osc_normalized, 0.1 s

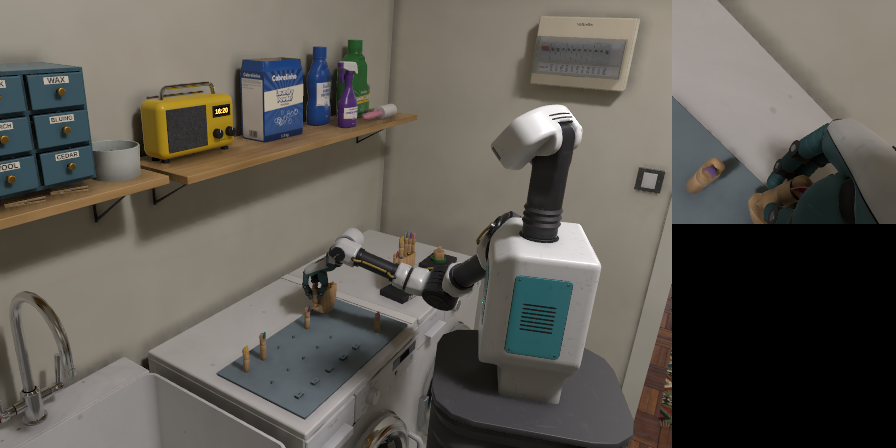R 546 -497 942, 0 -1 -100, 99 -16 0, 9, tips 15 34 124, 24 59 125, 6 58 125, -10 43 56, -22 42 51. Base. Camera 141 981 1761, 21 -91 -35, -97 -24 3

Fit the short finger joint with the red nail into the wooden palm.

[0.001, -0.002, -0.011, 0.005, 0.006, 0.007, 1.00, 0.000, 0.000, 0.000, 0.000, 0.000, 0.000, 0.000, 0.000, 0.000, 0.000, 0.000, 0.000, 0.000, 0.000, 0.000, 0.000, 0.000, 0.000]
